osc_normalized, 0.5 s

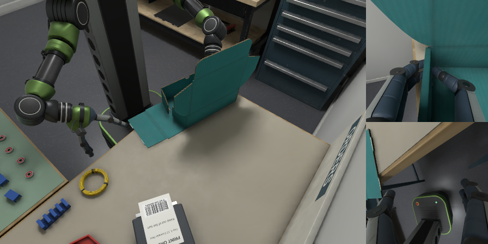R 383 -346 790, 36 34 -87, -16 -90 -41, 126, tips 0 -75 145, 12 74 146, -12 74 146. L 553 99 854, 82 3 -57, -10 -98 -18, 4, tips 0 16 142, 12 -6 147, -12 -3 146. Base. Camera 885 -462 1447, -45 43 -78, 67 74 2

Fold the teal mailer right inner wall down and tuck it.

[0.047, 0.124, 0.230, 0.000, 0.000, 0.000, -1.00, 0.000, 0.000, 0.000, 0.000, 0.000, 0.000, 0.000, 0.000, 0.000, 0.000, 0.002, 0.000, 0.000, 0.000, 0.000, 1.00, 0.000, 0.000, 0.000, 0.000, 0.000, 0.000, 0.000, 0.000, 0.000, 0.000, 0.000, 0.000]
